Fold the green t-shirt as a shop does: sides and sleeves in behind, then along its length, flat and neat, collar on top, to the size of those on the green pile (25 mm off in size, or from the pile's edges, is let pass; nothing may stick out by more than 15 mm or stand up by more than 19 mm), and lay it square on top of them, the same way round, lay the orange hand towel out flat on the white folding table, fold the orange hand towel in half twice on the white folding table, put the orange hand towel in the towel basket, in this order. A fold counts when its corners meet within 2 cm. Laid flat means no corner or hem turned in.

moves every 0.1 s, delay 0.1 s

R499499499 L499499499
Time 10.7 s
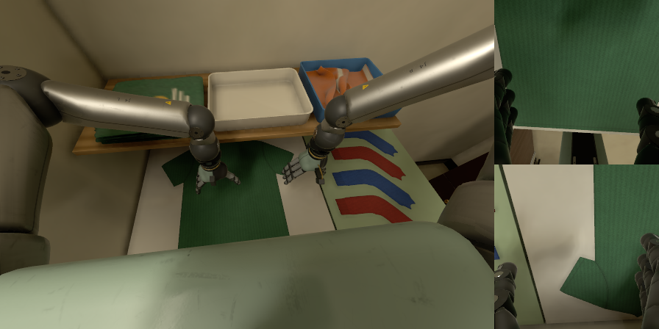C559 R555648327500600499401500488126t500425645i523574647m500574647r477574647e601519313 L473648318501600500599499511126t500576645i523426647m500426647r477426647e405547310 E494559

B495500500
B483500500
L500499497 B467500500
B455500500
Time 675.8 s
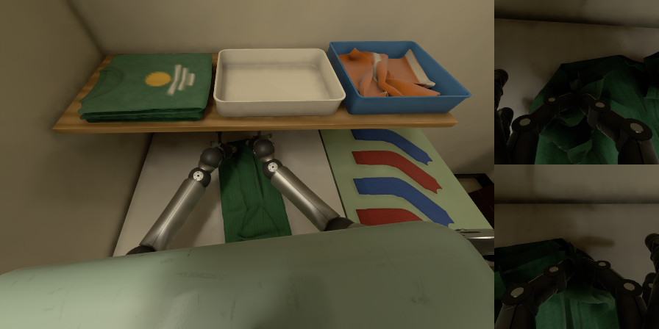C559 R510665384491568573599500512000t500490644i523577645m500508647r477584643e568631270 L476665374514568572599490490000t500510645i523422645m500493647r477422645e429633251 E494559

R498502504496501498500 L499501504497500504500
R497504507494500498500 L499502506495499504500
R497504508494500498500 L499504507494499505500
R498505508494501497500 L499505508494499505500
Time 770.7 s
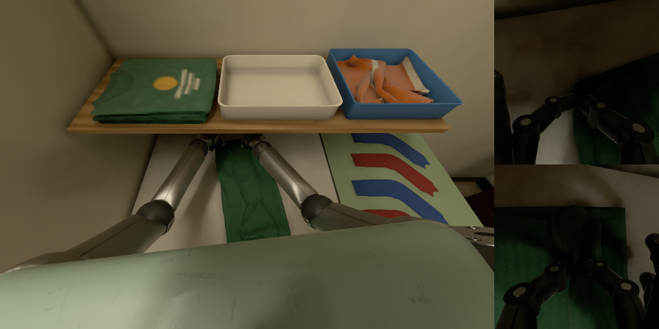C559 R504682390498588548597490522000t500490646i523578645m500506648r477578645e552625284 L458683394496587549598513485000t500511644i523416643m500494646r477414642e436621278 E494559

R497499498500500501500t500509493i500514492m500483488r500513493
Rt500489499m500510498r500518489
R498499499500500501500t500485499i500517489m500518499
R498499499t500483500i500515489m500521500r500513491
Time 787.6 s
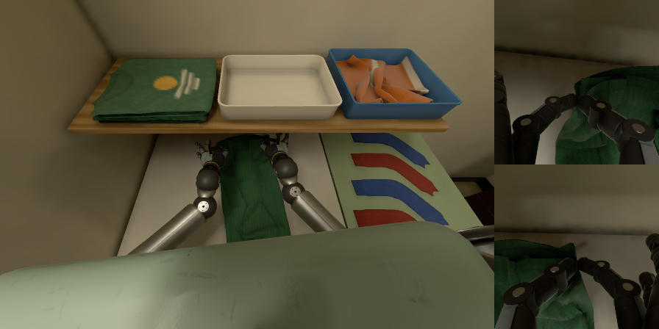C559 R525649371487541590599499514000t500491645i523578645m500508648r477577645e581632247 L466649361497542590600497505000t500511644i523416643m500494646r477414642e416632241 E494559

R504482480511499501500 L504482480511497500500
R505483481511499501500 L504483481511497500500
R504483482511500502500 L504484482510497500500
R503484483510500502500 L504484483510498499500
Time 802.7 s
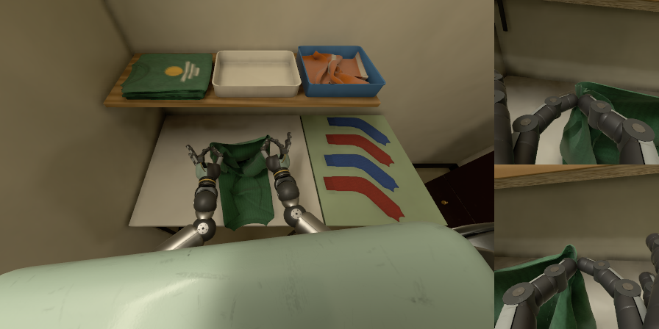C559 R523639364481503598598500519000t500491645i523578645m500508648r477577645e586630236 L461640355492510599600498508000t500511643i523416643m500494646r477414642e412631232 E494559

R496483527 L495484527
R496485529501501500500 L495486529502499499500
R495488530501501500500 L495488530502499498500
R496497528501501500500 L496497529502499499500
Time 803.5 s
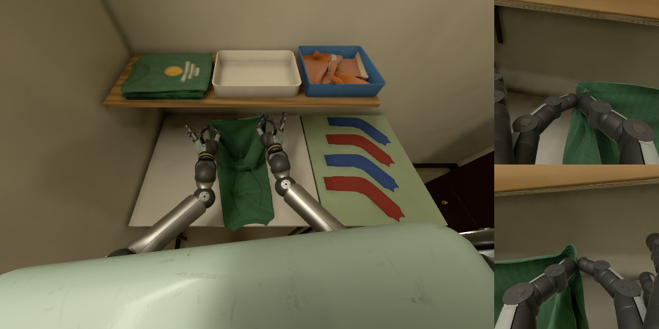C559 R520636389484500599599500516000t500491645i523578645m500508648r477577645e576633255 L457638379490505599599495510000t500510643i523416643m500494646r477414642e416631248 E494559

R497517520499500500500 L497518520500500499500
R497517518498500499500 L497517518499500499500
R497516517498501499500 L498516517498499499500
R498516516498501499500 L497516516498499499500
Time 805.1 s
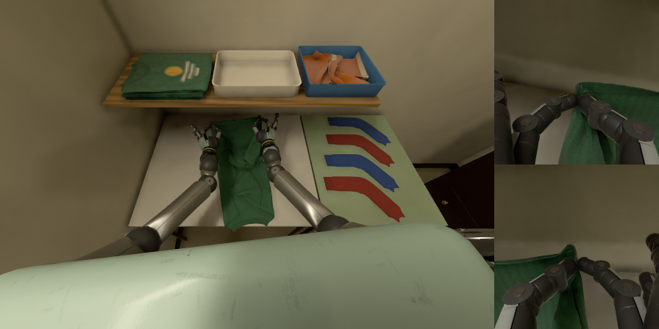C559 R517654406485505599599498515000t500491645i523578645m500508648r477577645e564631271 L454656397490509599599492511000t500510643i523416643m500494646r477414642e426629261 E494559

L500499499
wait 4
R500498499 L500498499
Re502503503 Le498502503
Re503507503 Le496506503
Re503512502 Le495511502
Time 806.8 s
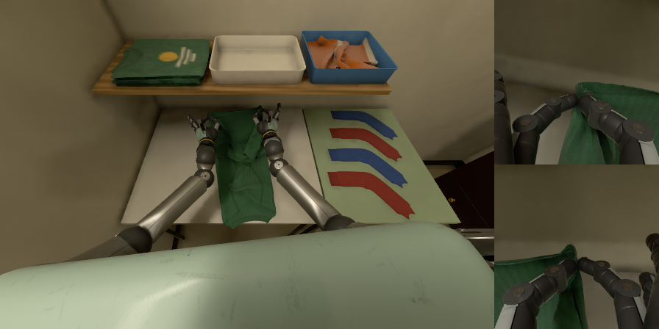C559 R517638406485505599599498515000t500491645i523578645m500508648r477577645e568631271 L454640397490509599599492511000t500510643i523416643m500494646r477414642e421628262 E494559

Re501511503 Le499511503
R500499499 L500499499
Re499504502 Le500504503
hold
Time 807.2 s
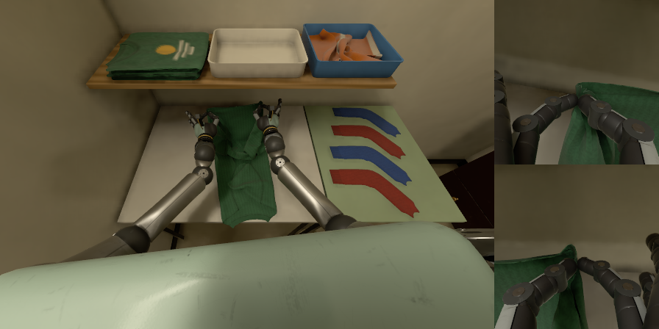C559 R517633406485505599599498515000t500491645i523578645m500508648r477577645e569630271 L454635397490509599599492511000t500510643i523416643m500494646r477414642e420627262 E494559

L500500499
hold
hold
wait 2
R500499498 L500499498
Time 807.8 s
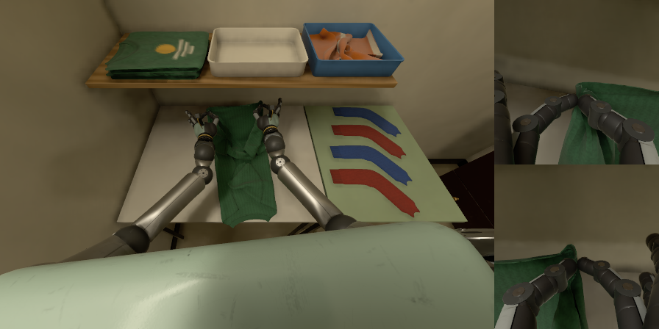C559 R517633406485505599599498515000t500491645i523578645m500508648r477577645e569630271 L454635397490509599599492511000t500510643i523416643m500494646r477414642e419627262 E494559

R501499497 L501499497 B502500500
R501499496 L501499496 B503500500
R501500495 L501500495 B504501500
R501500494 L501500494500499501500 B505501500
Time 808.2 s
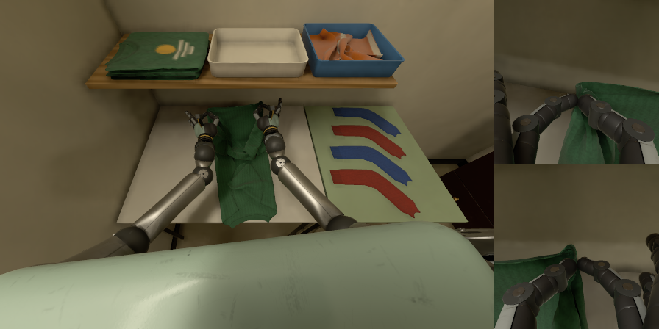C559 R517633405485505599599498515000t500491645i523578645m500508648r477577645e569631270 L454635396490509599599492511000t500510643i523416643m500494646r477414642e419627261 E494559

R501499492 L501499492 B507501500
R502498492 L502499492500500500500 B508501500
R503499492 L502499491 B508501500
R503499490 L502499490 B509501500
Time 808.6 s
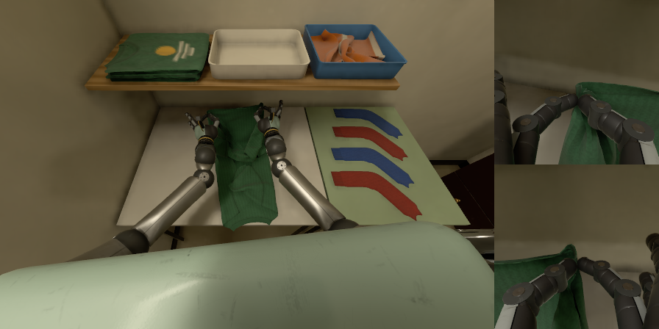C559 R518633402485505599599498515000t500491645i523578645m500508648r477577645e571631267 L455635393489509599599493512000t500510643i523416643m500494646r477414642e419628259 E494559

R503499488 L502499489 B510501500
R503499488 L503499488 B511501500
R502500488 L503500487 B512502500
R502500488 L503499487 B513502500
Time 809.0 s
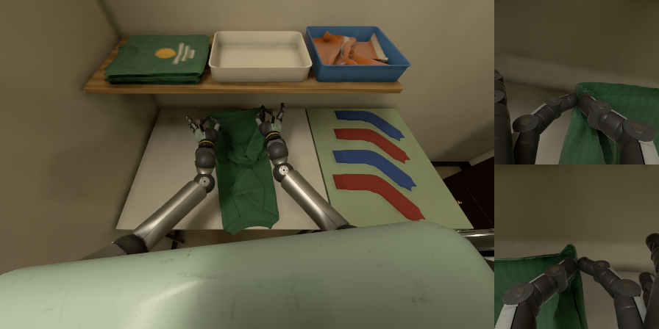C559 R519633397485505599599498515000t500491645i523578645m500508648r477577645e573632263 L456635388489509599599493512000t500510643i523416643m500494646r477414642e419629256 E494559

R502499486 L503499486e497501494 B514502500
R503499485 L503499485 B514502500
R504499485e508500491 L503499485 B514502500
R504499483e508500490 L504499484 B515502500
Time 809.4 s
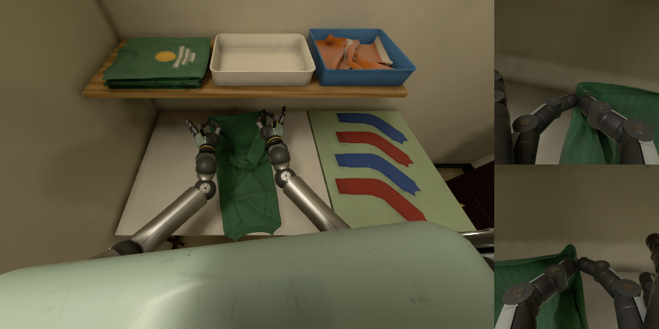C559 R520633392485505599599498515000t500491645i523578645m500508648r477577645e575633259 L457635383489509599599493512000t500510643i523416643m500494646r477414642e418630252 E494559

R504499483e507500489 L504500483 B516502500
R504500484e506500488 L504499484 B516502500
R504499484e506500488 L504499483 B517502500
R504499483e506500488 L504499483 B517502500
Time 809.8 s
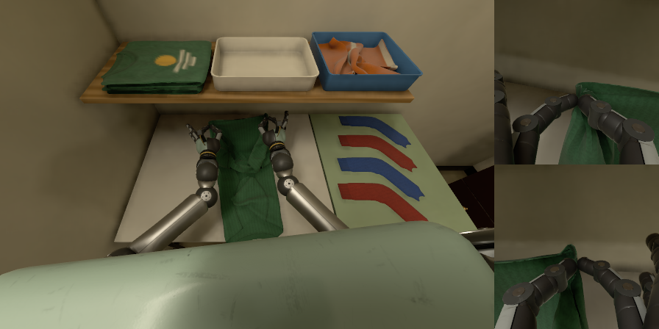C559 R522633385485505599599498515000t500491645i523578645m500508648r477577645e579633253 L459635375489509599599493512000t500510643i523416643m500494646r477414642e417631248 E494559

R504499482e506500487 L504499483 B517502500
R504499483e506499488 L504499483 B517502499
R504499482e506499488 L504499482 B517502499
R504499483e506499488 L504499482 B517502500
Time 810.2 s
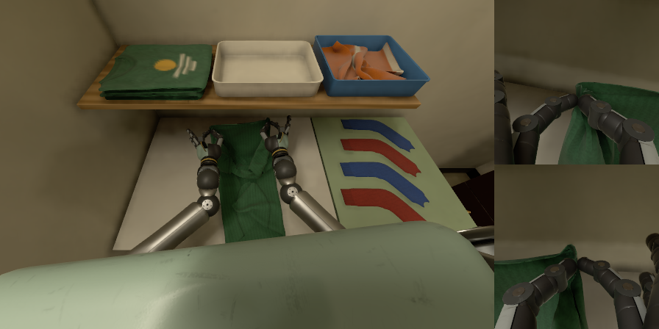C559 R524632378485505599599498515000t500491645i523578645m500508648r477577645e582632248 L461634369489509599599493512000t500510643i523416643m500494646r477414642e417632243 E494559

R504500483e506499487 L504499482 B517502500
R503499483e506498488 L504499483 B517502500
R503499483 L503500484 B516502500
R504499483 L503499484 B516502500
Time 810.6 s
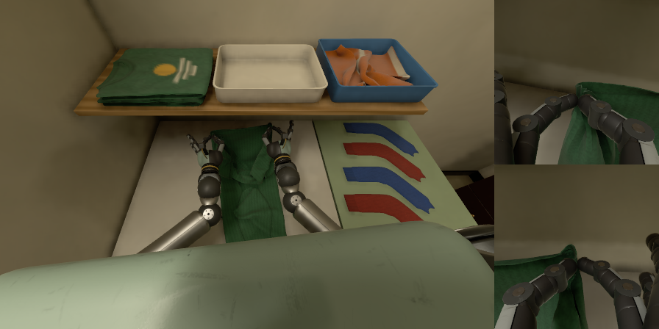C559 R525632371485505599599498515000t500491645i523578645m500508648r477577645e585632242 L463634362489509599599493512000t500510643i523416643m500494646r477414642e417632239 E494559

R504499484 L503499483 B515502500
R503500484 L504499484 B515502500
R503499485 L504500485 B515502500
R503499486 L503499486 B514502500
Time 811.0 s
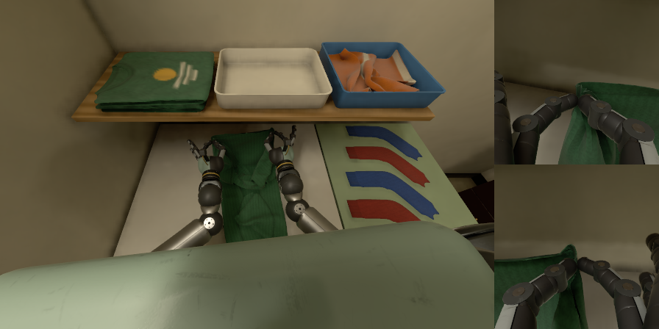C559 R527632364485505599599498515000t500491645i523578645m500508648r477577645e588630236 L464634355489509599599493512000t500510643i523416643m500494646r477414642e417633234 E494559

R503500487 L503499487 B513502500
R503499486 L503499486 B513502500
R502499487 L503499487e499499495 B512501500
R502499489 L502500489 B511501500
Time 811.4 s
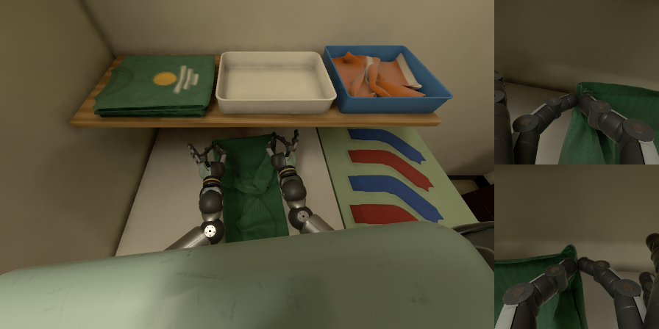C559 R528632359485505599599498515000t500491645i523578645m500508648r477577645e590629231 L466635349489509599599493512000t500510643i523416643m500494646r477414642e417633230 E494559

R503500489 L502499490 B510501500
R502499490 L502499490 B509502500
R501499491 L502499491 B508501500
R501499492 L501499492 B507501500
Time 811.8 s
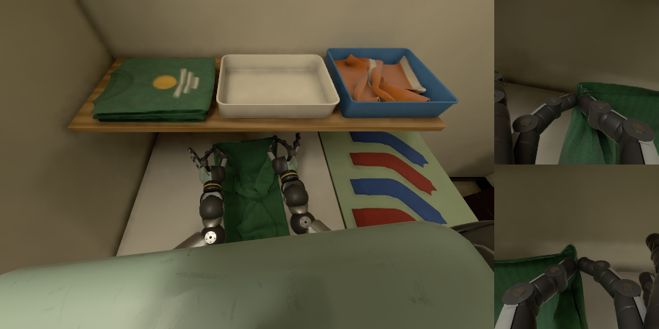C559 R529633355485505599599498515000t500491645i523578645m500508648r477577645e591628228 L466635346489509599599493512000t500510643i523416643m500494646r477414642e417633228 E494559

R501499494 L502499493 B506501500
R501499495 L502499494 B505501500
R501500495 L501499495 B504500500
R501500496
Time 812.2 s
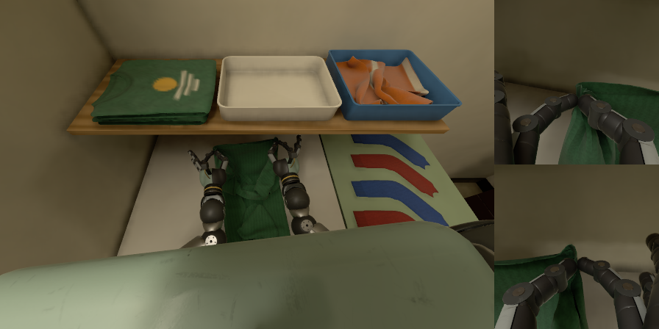C559 R530633353485505599599498515000t500491645i523578645m500508648r477577645e592627226 L467635343489509599599493512000t500510643i523416643m500494646r477414642e418633226 E494559

L500499498 B501500500
R500498498 L500499498
hold
hold
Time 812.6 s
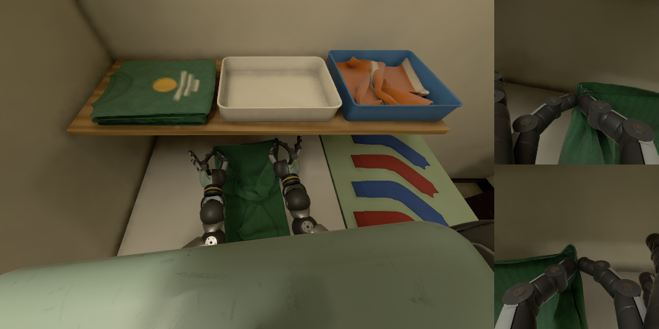C559 R530633352485505599599498515000t500491645i523578645m500508648r477577645e592627226 L467635343489509599599493512000t500510643i523416643m500494646r477414642e418633226 E494559

hold
R499504504496500500500 L499504504497501500500
R498508509493500499500 L498508508493501500500
R497510512491500499500 L497510511491502500500
R497511512491500499500 L497511512491502500500
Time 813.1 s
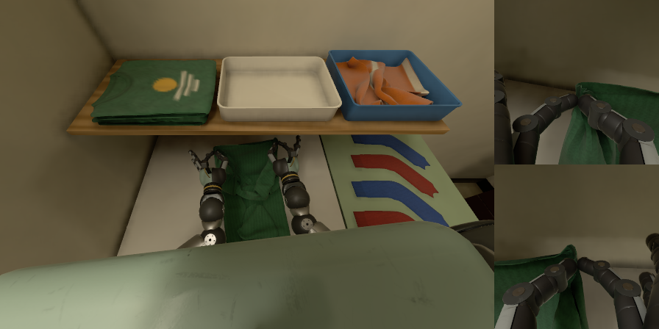C559 R529635355485512598599498515000t500491645i523578645m500508648r477577645e590628229 L467637346490516598599493511000t500510643i523416643m500494646r477414642e417633228 E494559

R497512513490500499500 L497511512491502500500
R498512514490500499500 L498511512491502500500
R497512514489500498500 L497512513490502500500
R496514515489500498500 L497514515489503500500
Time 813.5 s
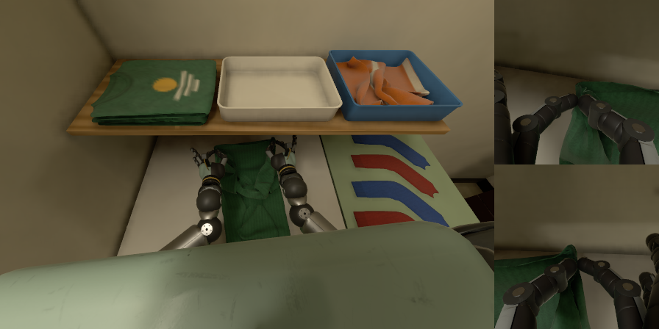C559 R528641361485526595599499515000t500491645i523578645m500508648r477577645e587630236 L466643351493529595599495509000t500510643i523416643m500494646r477414642e416632233 E494559

R496515517488500499500 L496515517489503500500
R496516518488500499500 L496516517489502500500e493497519
R496517519487500498500 L496516517488502500500
R496517519487500498500e491502528 L496517518487503500500
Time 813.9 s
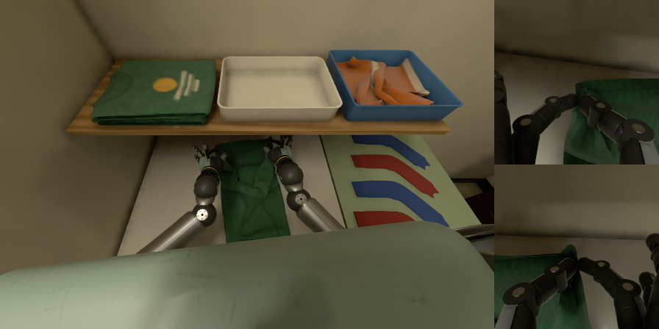C559 R527649369486543589599499515000t500491645i523578645m500508648r477577645e583632245 L464650359496544590600496506000t500510643i523416643m500494646r477414642e414631240 E494559

R496517520487500499500 L495517519487503500500
R497517520487500499500 L495517519488503500500
R496518520487500498500 L496517520488502500500
R495518521488500497500 L497518520488502501500
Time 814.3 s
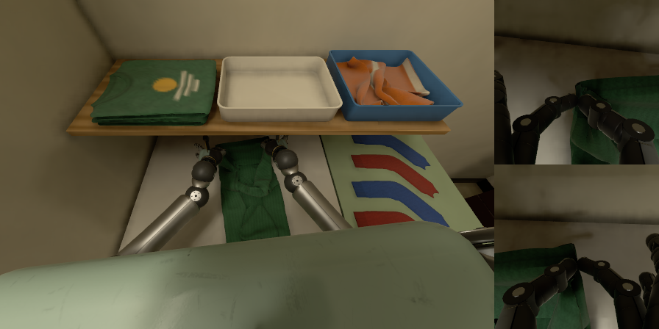C559 R525656377488558580599500515000t500491645i523578645m500508648r477577645e579632254 L463657366499558581600497503000t500510643i523416643m500494646r477414642e415631245 E494559

R495518521489500497500 L496517520489501502500
R496518520490500496500 L496517519489500503500
R495518519490500496500 L497516519490500503500e517496526
R495517520491500496500 L497516519491500503500e516494527
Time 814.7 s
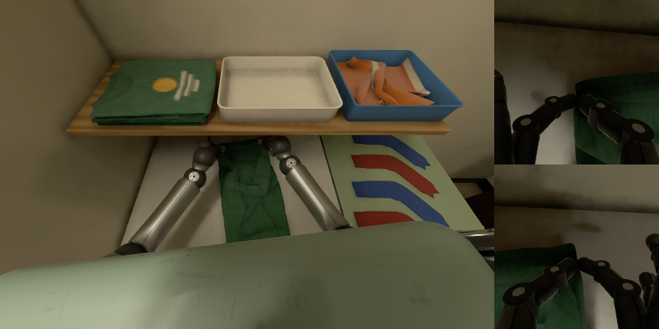C559 R523665386491571570599498515000t500491645i523578645m500508648r477577645e570632265 L461666375498571570600500502000t500510643i523416643m500494646r477414642e422631253 E494559

R495516519492500497500 L497516519491500503500e517494526
R496516518492501497500 L497516518491500502500e518492527
R496515517492501497500 L497515518492500502500
R496514517492500497500 L497514517492500503500
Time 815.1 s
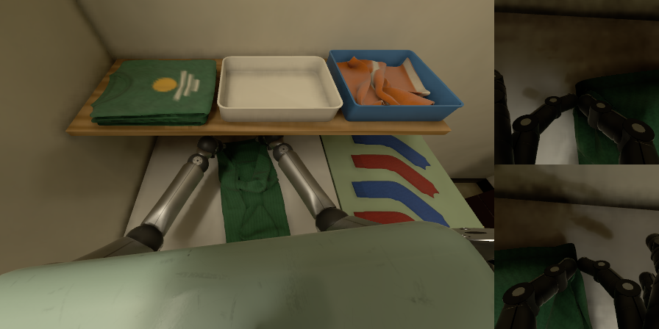C559 R521675395496581558599494515000t500491645i523578645m500508648r477577645e560627280 L460675384495581558600505502000t500510643i523416643m500494646r477414642e431627267 E494559

R496515517493500497500 L497513516492500503500
R496513515494500497500 L498512515493500502500
R498507508496500498500 L499507508496500501500
hold
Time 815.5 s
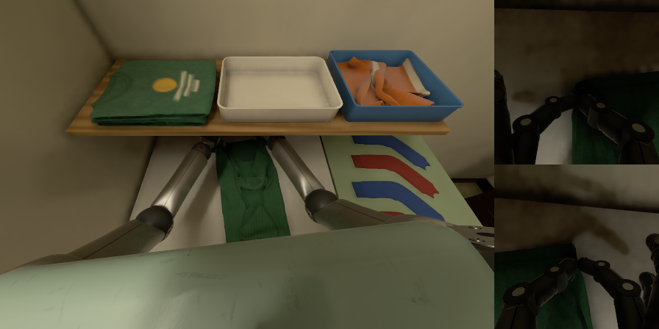C559 R520681402500587550598491516000t500491645i523578645m500508648r477577645e554622290 L459681391492587549600508501000t500510643i523416643m500494646r477414642e436622277 E494559

R501498498
hold
hold
hold
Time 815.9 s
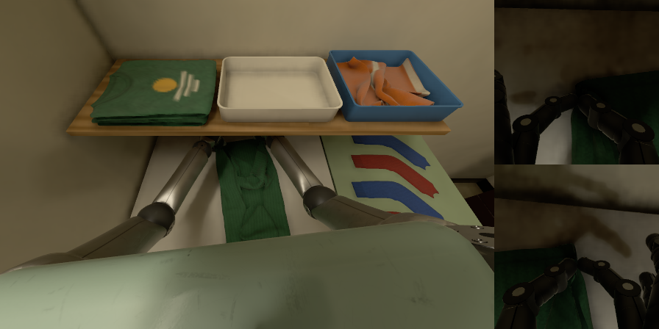C559 R520681403500587549598491516000t500491645i523578645m500508648r477577645e554622290 L459681391492587549600509501000t500510643i523416643m500494646r477414642e436622277 E494559

R500499500 L500499500
R500499500
hold
hold
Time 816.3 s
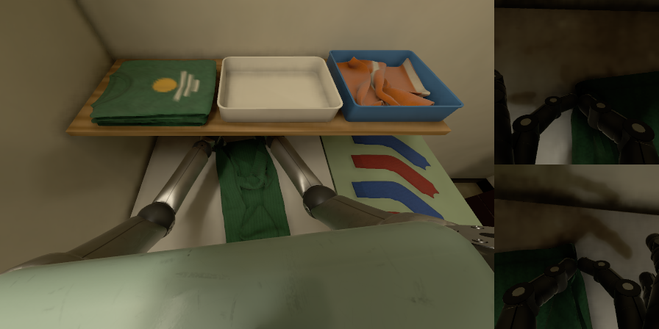C559 R520681403500587549598491516000t500491645i523578645m500508648r477577645e554622290 L459681391492587549600509501000t500510643i523416643m500494646r477414642e436622277 E494559

hold
R501501499500500499500 L499501499499499501500
R501504499499501498500 L499503500499499502500
R501505499499501498500 L500504500499500503500
R500503499500500498500 L499504499499500503500
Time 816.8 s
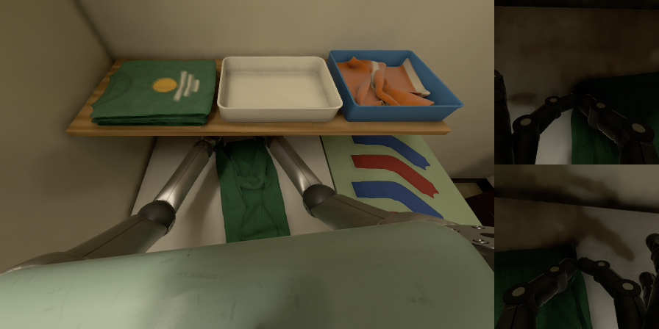C559 R520683403502587548598490515000t500491645i523578645m500508648r477577645e553621291 L458682392490587547599511502000t500510643i523416643m500494646r477414642e436621278 E494559

R501502498500500498500 L499502499
hold
hold
hold
hold
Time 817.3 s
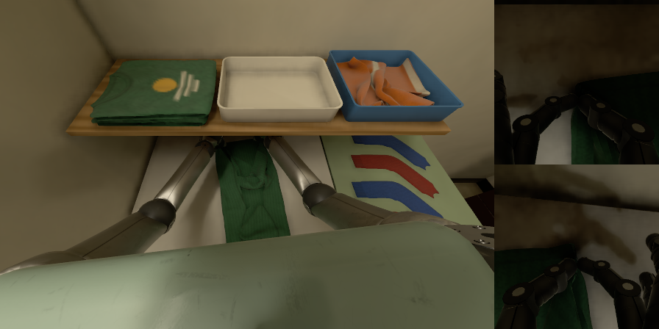C559 R521684403504588548598488515000t500491645i523578645m500508648r477577645e553621292 L458684392488588547599513502000t500510643i523416643m500494646r477414642e436621279 E494559

hold
R499498498
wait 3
R501499499500500501500t500530480i500501500m500455463r500502499 Lt500472483i500494496m500542466r500499499
Rt500516490i500509495m500472480r500510495 L499499499500500499500t500486492i500493495m500525483r500494496
